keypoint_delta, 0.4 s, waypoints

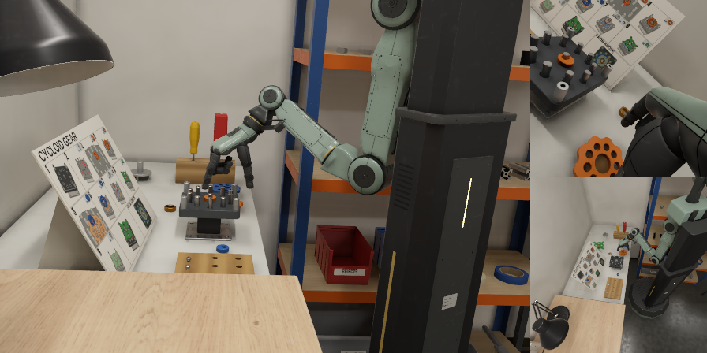R -76 408 1428, 0 100 -1, -95 0 -31, 74, tips 20 -8 149, 19 119 150, 8 52 90, -13 48 80. Base. Camera 487, 2 26 97, 100 -7 0

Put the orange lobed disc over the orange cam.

R499549499504500504496501501t500500500i500500500m500500500r500500500 B500500500
